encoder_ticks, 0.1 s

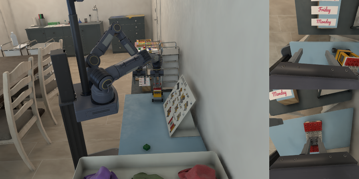R joints -21 88 30 40 -52 73 -16, 573 134 136, 0 0 -100, 91 -41 0, 25. L joints 14 47 3 102 -41 33 89, 463 269 112, 0 0 -100, 91 -41 0, 80. Torso joints 588. Base. Camera -108 -1428 883, 26 87 -42, 94 -32 -7
1813,3046,2393,2504,1459,2875,1866,25,2206,2582,2078,3207,1577,2429,3059,80,588,0,0,2048

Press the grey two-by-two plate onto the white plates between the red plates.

1813,3052,2392,2499,1459,2873,1864,14,2206,2582,2078,3207,1577,2429,3059,80,588,0,0,2048
